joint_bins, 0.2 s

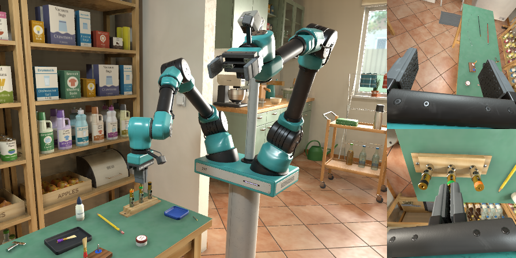R joints -22 53 84 -23 53 112, 695 -31 112, 0 0 -100, 96 27 0, 3. L joints 1 12 102 -107 11 -89, 714 347 512, 92 7 -39, 8 -100 1, 94. Camera 1364 788 518, -74 -64 -20, -65 76 3

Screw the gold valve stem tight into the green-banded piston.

128 128 128 128 128 206 0 128 128 128 128 128 128 255
